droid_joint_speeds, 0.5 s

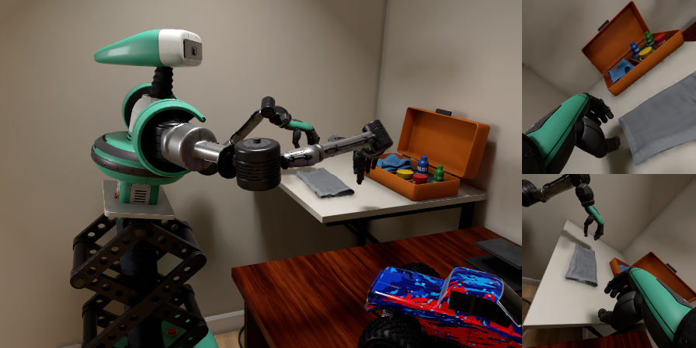R joints 100 69 -84 83 136 -61 -62, 580 -281 115, 15 29 -95, 41 85 33, 30, tips 15 25 125, 21 70 125, 4 69 125, -13 70 122, -27 71 109. L joints 51 13 -30 111 7 -94 30, 596 79 94, 25 0 -97, -97 5 -25, 34, tips 15 -22 124, 21 -71 125, 4 -71 125, -12 -71 122, -28 -74 109. Torso joints 189. Base. Camera -102 -1298 498, 33 89 -31, 94 -35 1

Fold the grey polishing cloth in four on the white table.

[-0.01, 0.01, 0.01, -0.05, 0.03, -0.02, -0.01, 0.69, 0.000, 0.000, 0.000, 0.000, 0.000, 0.000, 0.000, 0.000, 0.000, 0.000, 0.000, 0.000, 0.000, 0.000, 0.000, 0.04, -0.01, -0.01, -0.05, 0.01, -0.01, 0.01, 0.64, 0.000, 0.000, 0.000, 0.000, 0.000, 0.000, 0.000, 0.000, 0.000, 0.000, 0.000, 0.000, 0.000, 0.000, 0.000, -0.002, 0.000, 0.000, 0.000]
